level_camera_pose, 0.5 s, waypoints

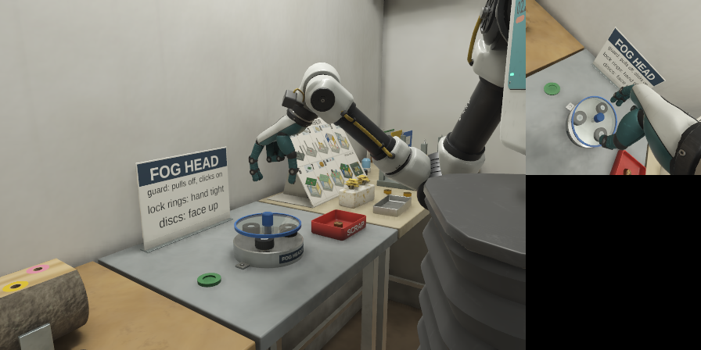R 19 185 832, 0 100 0, -85 0 52, 70, tips 15 4 124, 24 89 125, 7 89 125, -10 40 66, -21 39 60. Camera 1234, -1 21 98, 100 3 0
R505546458500600500415500552070t500500500i500500500m500500500r500500500l500500500

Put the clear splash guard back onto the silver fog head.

done
